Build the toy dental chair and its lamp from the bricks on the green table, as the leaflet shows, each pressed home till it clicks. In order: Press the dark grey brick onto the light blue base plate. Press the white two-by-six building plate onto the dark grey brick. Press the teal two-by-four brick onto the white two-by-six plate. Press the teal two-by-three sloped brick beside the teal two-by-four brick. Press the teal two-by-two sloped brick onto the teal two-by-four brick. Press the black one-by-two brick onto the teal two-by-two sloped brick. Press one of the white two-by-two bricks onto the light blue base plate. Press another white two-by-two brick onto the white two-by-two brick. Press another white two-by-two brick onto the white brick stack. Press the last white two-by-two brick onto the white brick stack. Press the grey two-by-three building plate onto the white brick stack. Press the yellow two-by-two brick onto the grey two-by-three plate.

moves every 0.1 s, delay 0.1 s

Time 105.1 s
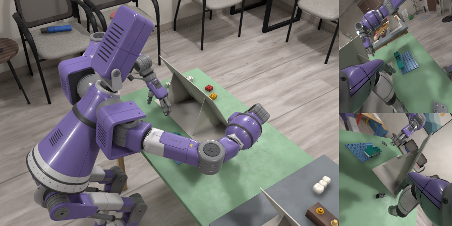C540 R573770538520596518433500574020t515522624i515571625m506543574r490540566e534725460 L486767579500600500426500567096t515512623i524395624m507394625r490460566e414720646

R498503501505489495500
R498504501505489496500e500501500
R497504500505489496500
R497503500505489496500
R498504500506489496500
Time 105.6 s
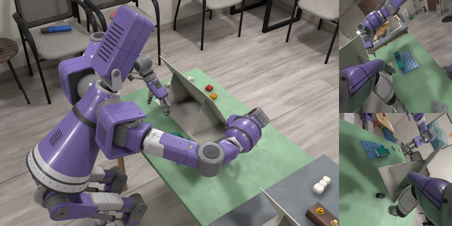C540 R572772538523592532419500558020t515522624i515571625m506543574r490540566e533727459 L486767579500600500426500567096t515512623i524395624m507394625r490460566e414720646

R498505501506489497500
R498505501506489497500
R497505501506489497500
R497506501506489497500
R498506501506489497500
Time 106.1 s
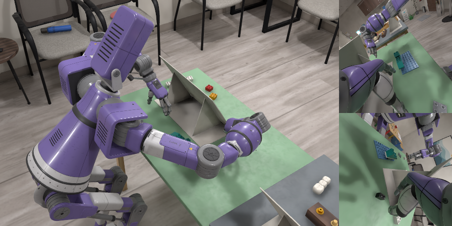C540 R571775539520586547408500540020t515522624i515571625m506543574r490540566e533730460 L486767579500600500426500567096t515512623i524395624m507394625r490460566e414720646

R497506502506489498500
R496507502507489498500
R495509503507489498500
R494511503506490499500
R495513503504493500500e501504506
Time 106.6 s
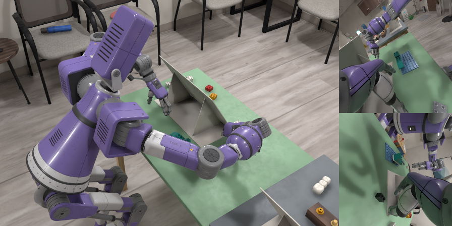C540 R568778541512578561402500519020t515522624i515571625m506543574r490540566e533734463 L486767579500600500426500567096t515512623i524395624m507394625r490460566e414720646

R497513503502496500500
R499508503
R500504501
R500501500
hold
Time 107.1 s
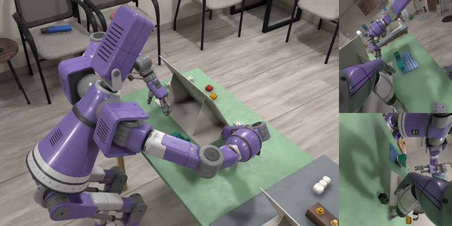C540 R567783542509576564401500514020t515522624i515571625m506543574r490540566e533736465 L486767579500600500426500567096t515512623i524395624m507394625r490460566e414720646

hold
R499506499
R498511498
R498514498
R498514499
R501512501
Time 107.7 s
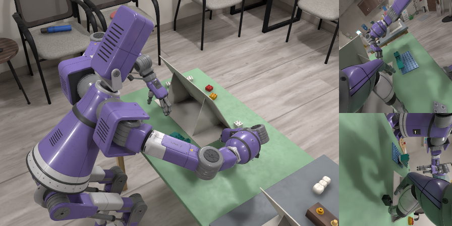C540 R566787542509577564401500514020t515522624i515571625m506543574r490540566e533738465 L486767579500600500426500567096t515512623i524395624m507394625r490460566e414720646

R503509502
R503505501
hold
R500500500
hold
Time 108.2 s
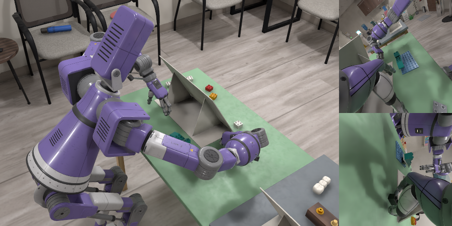C540 R567791542509576564401499514020t515522624i515571625m506543574r490540566e533739467 L486767579500600500426500567096t515512623i524395624m507394625r490460566e414720646

Rt500503500i500497500
Rt500505500i500495500
Rt500505500i500495500
Rt500504500i500495500
Rt500504500i500495500
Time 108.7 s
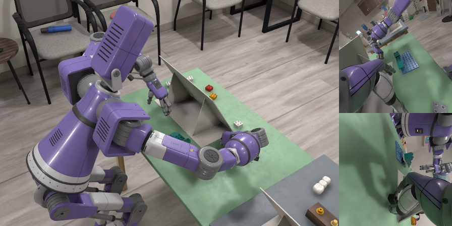C540 R567791542509577564401500514014t515526624i515567626m506543574r490540566e533739467 L486767579500600500426500567096t515512623i524395624m507394625r490460566e414720646

Rt500504500i500494500
Rt500504500i500494500
Rt500504500i501494500
Rt500504500i501494500
Rt500503499i500495498
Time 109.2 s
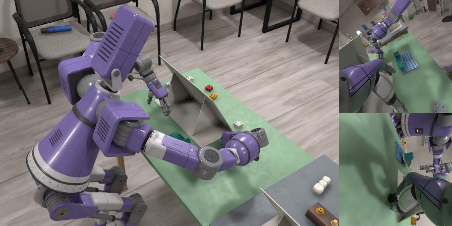C540 R567791542509577564401500514005t515531625i516560626m506543574r490540566e533739466 L486767579500600500426500567096t515512623i524395624m507394625r490460566e414720646

Rt501508497i501491496m500500498r500500498
Rt501513496i502488495m500500497r500500497
Rm500500497
Rt501513496m500500497r500500497
Ri502488496m500500497r500500497
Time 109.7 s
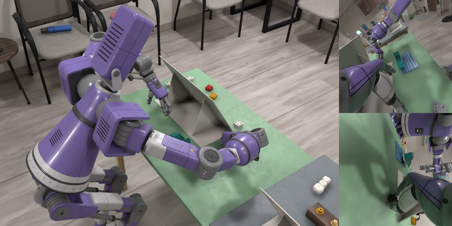C540 R567791542509577564401500514004t515532624i516558625m506543572r490540563e533739466 L486767579500600500426500567096t515512623i524395624m507394625r490460566e414720646

Rm500500497
Rm500500497r500501497
hold
Rm500500497r500501497
hold
Rm500500497r500501498
hold
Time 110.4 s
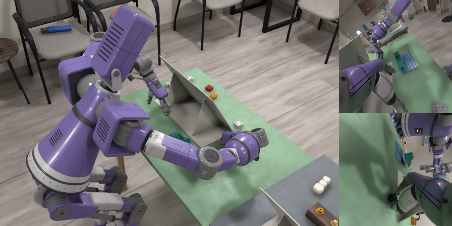C540 R567791542509577564401500514004t515533624i516558625m506544565r490542557e533739467 L486767579500600500426500567096t515512623i524395624m507394625r490460566e414720646

hold
Rm500501498r500501499
R500500498
R500500491500504500500
R500500483500508500500
R500499475500512500500
R500499471500515500500
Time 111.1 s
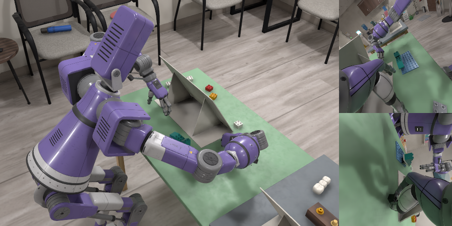C540 R567791538513577563402500520004t515533624i516558625m507545562r490543555e531739461 L486767579500600500426500567096t515512623i524395624m507394625r490460566e414720646

R499500476500512500500
R499501484501507500500
R500501492501504500500
R500500497
hold
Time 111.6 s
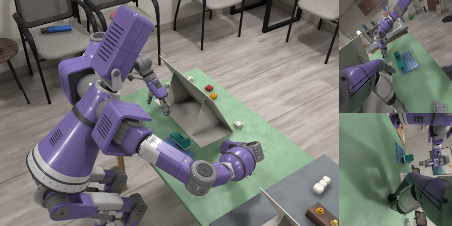C540 R567791527525576560408500538004t515533624i516558625m507545562r490543555e525737447 L486767579500600500426500567096t515512623i524395624m507394625r490460566e414720646

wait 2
Rt501506498i501494498
R501499500t500501500i500499500
Rt500499500i500501500
Rt500499500i500502500
Rt500498500i500502500
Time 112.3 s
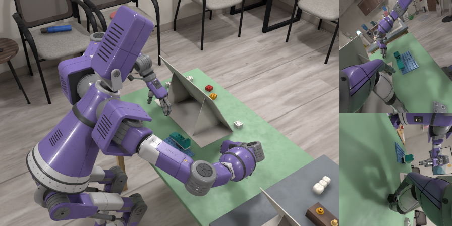C540 R567791527524576560408500538007t515531624i516560626m507545562r490543555e525736447 L486767579500600500426500567096t515512623i524395624m507394625r490460566e414720646

Rt500497500i499503500
R500499500t500492500i499509500m500499504r500498504
R500497500t500492500i499511500r500497506
R500490500499500500500m500499508r500498508e501492498
R500485500498500501500m500500504
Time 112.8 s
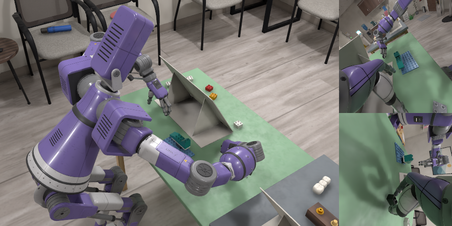C540 R567790527524576560408500538019t515523624i515570626m507544566r490541560e525736447 L486767579500600500426500567096t515512623i524395624m507394625r490460566e414720646

R500486502492500503500m500500503r500500504
R500491502486500506500m500500502
R501493503484500507500
R501493503483500507500m500500502r500500501
R501493502483500507500m500500502
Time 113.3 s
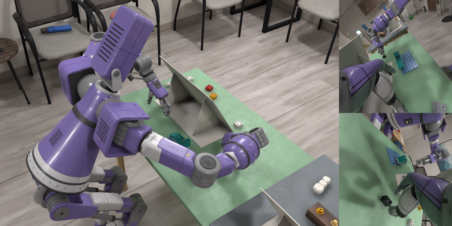C540 R567784527517589542408500538022t515521624i515573626m507543571r490540565e529732452 L486767579500600500426500567096t515512623i524395624m507394625r490460566e414720646

R501493502483500507500m500500502
R501494503484500506500m500500502
R501494503483500506500
R502494503483500507500
R501494503485500506500
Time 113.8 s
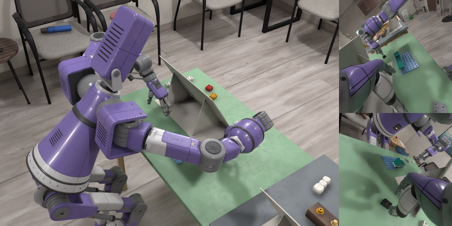C540 R568781527505599512408500538022t515521624i515573626m507543574r490540566e535729467 L486767579500600500426500567096t515512623i524395624m507394625r490460566e414720646

R500496502490500504500
hold
hold
R501500500
hold
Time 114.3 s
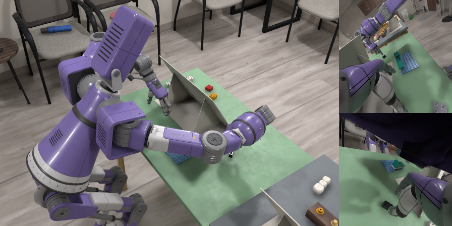C540 R567780527500600500408500538022t515521624i515573626m507543574r490540566e537728475 L486767579500600500426500567096t515512623i524395624m507394625r490460566e414720646

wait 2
Rt500496501i501505501m499500505
Rt500486502i500516501m498505523
Rt500475501i503524500m497528544
Rt501472498i506525498m500552543
Rt501480497i504514498m501552526
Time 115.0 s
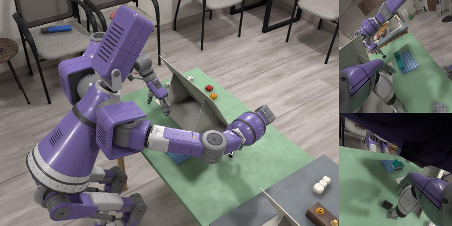C540 R568780528500600500408500538047t514507626i516590627m505548600r490540566e537728476 L486767579500600500426500567096t515512623i524395624m507394625r490460566e414720646

Ri506508498m502536506
Rm501517500
hold
Rt499502501i500497501m500496500
Rt499508501i500492500m500488500
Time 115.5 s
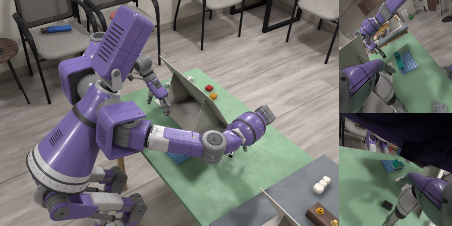C540 R568780528500600500408500538096t516488623i524604625m506605625r490540566e537728476 L486767579500600500426500567096t515512623i524395624m507394625r490460566e414720646

R500501500t500513501i500489500m500488500
R500502500t500513501i500490499m500488500
R501502501500499500500i500490500m500488500
R501502501t500504499i500487500m500488500
R501502500t500503498i500487500m500488500
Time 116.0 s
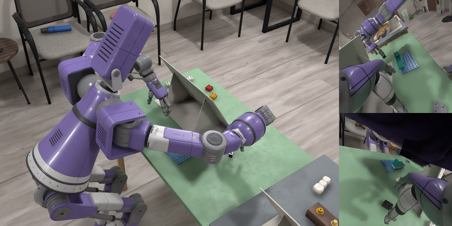C540 R568780528500600500407500538070t515503626i524589625m506588625r490540566e537728476 L486767579500600500426500567096t515512623i524395624m507394625r490460566e414720646

R501503500500499500500t500508499i500488500m500489500
R501503501t500510500i500495500m500495500e500496502
R500503501t500511500i500495500m500496500e501497502
R500502500500499500500t500507500i500499500m501500500
R500503500t500503500i500496500m500496500r500500499
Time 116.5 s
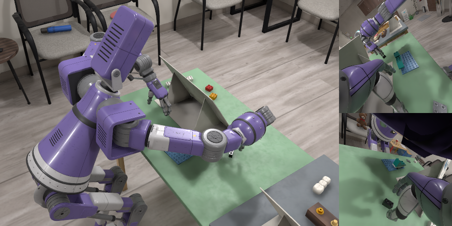C540 R568782528500600500407500537046t515514625i524574625m506574625r490540566e537728477 L486767579500600500426500567096t515512623i524395624m507394625r490460566e414720646

R500503500i500499500m500499500r500499500
R500503500t500501500r500500501
R501502500t500506499i500498499m500498499r500500499
R501502500t500503500i500501500m500501500r500501500
R500502500t500502500i500499500m500499500
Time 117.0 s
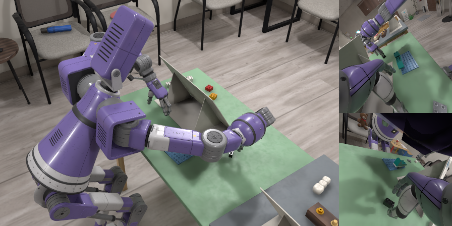C540 R568783528500600500407500536038t515518624i524571625m506572625r490540566e537729478 L486767579500600500426500567096t515512623i524395624m507394625r490460566e414720646

Rt500501500i500502500m500501500r500500501
R500501500i500501500m500501500
Rt500501500
R500501500
R500501500
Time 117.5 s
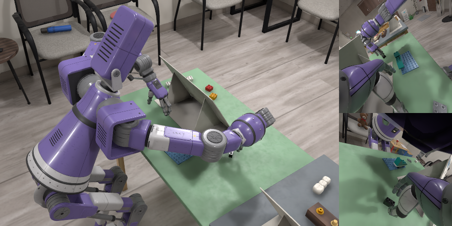C540 R568784528500600500407500536037t515521624i524572625m506572625r490540566e537729478 L486767579500600500426500567096t515512623i524395624m507394625r490460566e414720646

R500502500
hold
hold
hold
R500507499t500505500i500496500m500496500
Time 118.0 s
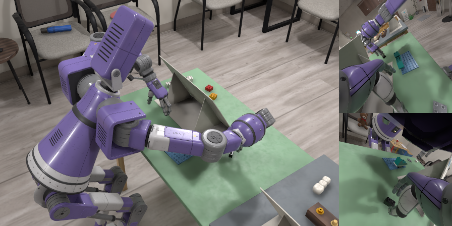C540 R568785528500600500407500536037t515521624i524572625m506573625r490540566e537729478 L486767579500600500426500567096t515512623i524395624m507394625r490460566e414720646

R500514499500499500500
R500514500i500496500m500496500
R500511500t500504500i500496500m500496500
R499506500i500496500m500496500
R499502500t500504500i500496500m500496500
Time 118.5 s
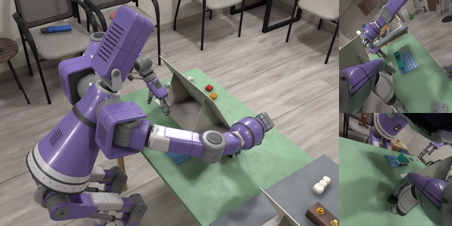C540 R568791528500600500406500535025t515527624i524567625m506567625r490540566e537732479 L486767579500600500426500567096t515512623i524395624m507394625r490460566e414720646

Rt500504500i500496500m500496500
Ri500496500m500496500
Rt499504500i500496500m500496500
Rt499504500i500495500m500495500
Rt500502500i500495500m500495500
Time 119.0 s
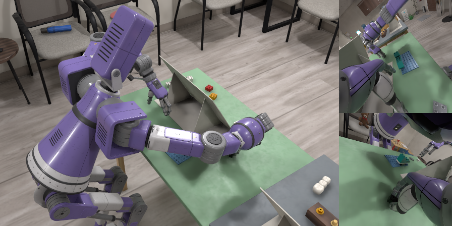C540 R568791528500600500406500535014t515532624i524561625m506561625r490540566e537732479 L486767579500600500426500567096t515512623i524395624m507394625r490460566e414720646

R500499500t501504499i500498499m500498499
R498493499t502514495i499495498m500495497r500500497
R494486497500501500500t502524491i498492496m499492495
R483482491500505500500t502524491i498490496m499490495r500500497
R471482484500509500500i498488496m499489495r500500497
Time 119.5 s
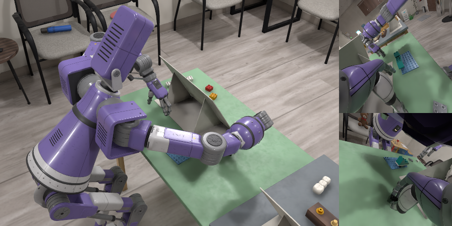C540 R566787527500600500407500536011t515534624i524560625m506560625r490540564e537731476 L486767579500600500426500567096t515512623i524395624m507394625r490460566e414720646

R463484479500512500500r500500497e485490444
R460486480500513501500r500500497e481489447
R458487485501513501500r500501497e479490453
R456487491501513501500 L501501499
R458485504500513501500r500501497 L504502494499501499500
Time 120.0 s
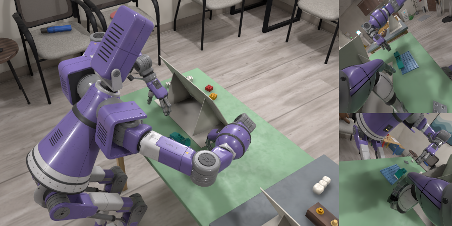C540 R545778518501600500418501557010t515534624i524559625m506559625r490541559e528726449 L486768579500600500426500567096t515512623i524395624m507394625r490460566e414720646

R460485516500513501500 L508504487498503498500
R464487524501513501500 L514507478497505497500
R468489527501512501500r500501499 L519510471496507495500
R472490526500510501500 L521512467495508495500
R476492522500509501500 L521513467495507495500e533513490
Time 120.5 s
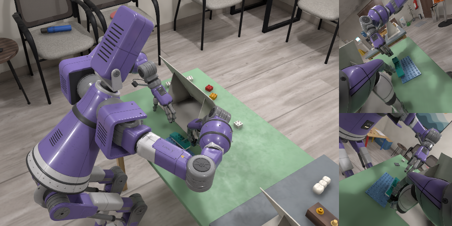C540 R525771528501600500433501574010t515534624i524559625m506559625r490542556e524723442 L493771567505600494432508573096t515512623i524395624m507394625r490460566e424724645

R483496515501506501500 L518515473495506495500
R489499509501503500500 L513516480496505496500
R495502504 L506515490498503498500
R499503502 L502513496499502499500
R500503500 L501511500
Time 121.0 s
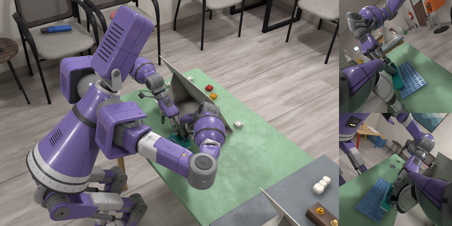C540 R518770534500600500439501579010t515534624i524559625m506559625r490543556e525724444 L500779556510599487440516578096t515512623i524395624m507394625r490460566e436731640

R500502500 L500508501
R500501500 L500504500
hold
R501501500 Lm500499501
hold
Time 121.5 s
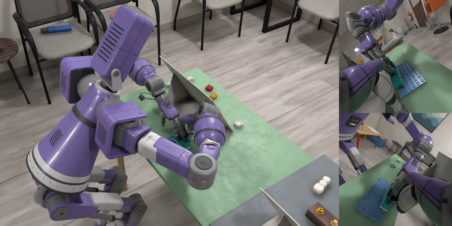C540 R518771534500600500439500579010t515534624i524559625m506559625r490543556e525724444 L500781556511598486440518578096t515512623i524394624m507394625r490460566e435733640

hold
Lm499499500
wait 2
R500502499501500502500
R500503498501499503500
R500504498
R500504499500500501500
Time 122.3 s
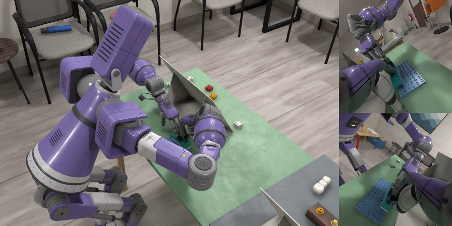C540 R518772534498600501439498579010t515534624i524559625m506559625r490543556e525725444 L500781556511598486441518578096t515512623i524394624m506394625r490460566e435733640

R500504500 L499503501m500499501
R501505500 L500504500
R500508499 L500506500
R500509499e500499500 L500507500
R500509499 L500508500
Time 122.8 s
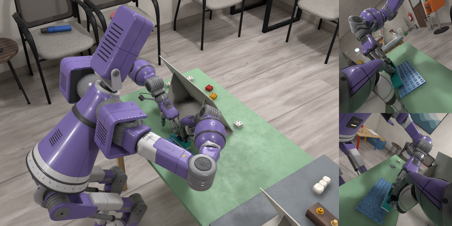C540 R518773533497600501439498579010t515534624i524559625m506559625r490543556e525725444 L500781556512598486441518578096t515512623i524394624m506394625r490460566e435734640

R500508499
hold
Li501502501
R500504500 L500505500
R500500500 L500503500502500503500
L500503500i500502501
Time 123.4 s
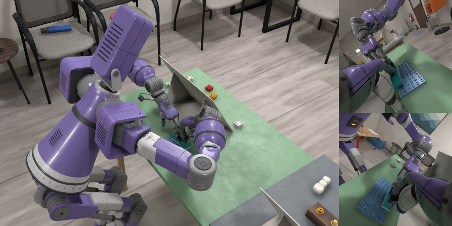C540 R518773533497600501439497579010t515534624i524559625m506559624r490543556e525724443 L500782556513598485441520578096t515512623i524393624m506393625r490460566e434734640

R500501500
hold
hold
R500500500t501512496i499494498m500495498 L500500500
Rt500501500i500499500m500499500 L499496501
